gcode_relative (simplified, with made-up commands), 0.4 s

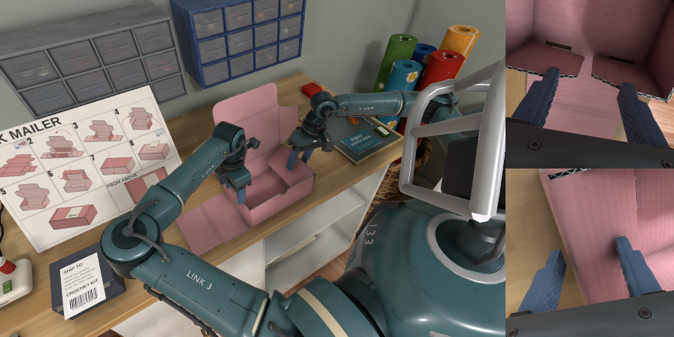R 471 -94 79, 5 30 -95, -2 95 30, 50. L 473 128 91, 2 0 -100, -100 -1 -2, 58. Base. Camera 29 325 706, 59 -34 -73, -53 -84 -4

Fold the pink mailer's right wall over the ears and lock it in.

T1 G91 G1 X7.2 Y2.3 Z-23.9 A-14.3 B-7.2 C-0.6 S43.9
T2 G91 G1 X-1.1 Y-0.6 Z0.1 A0.0 B0.0 C0.0 S59.5
